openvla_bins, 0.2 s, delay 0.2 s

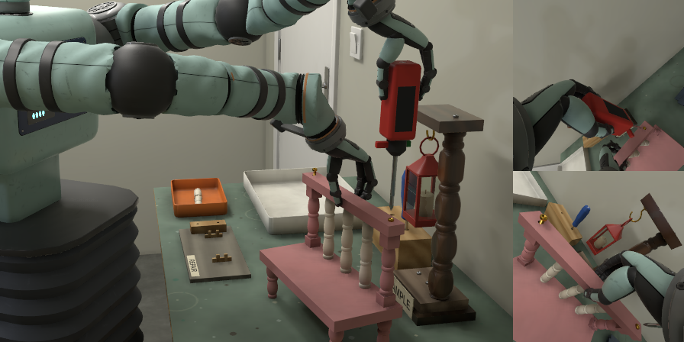R 152 45 1116, 2 96 27, 90 -13 41, 22, tips 14 21 104, 18 56 105, 4 56 105. L 207 -111 950, -2 94 34, -97 7 -25, 36, tips 10 -11 105, 19 -59 105, 5 -61 105. Base. Camera 1415, 0 -96 -30

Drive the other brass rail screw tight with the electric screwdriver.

128 128 128 128 128 128 22 128 128 128 128 128 128 128 128 128 126 120 131 126 135 130 67 128 128 128 128 128 128 128 128 128 128 128 128
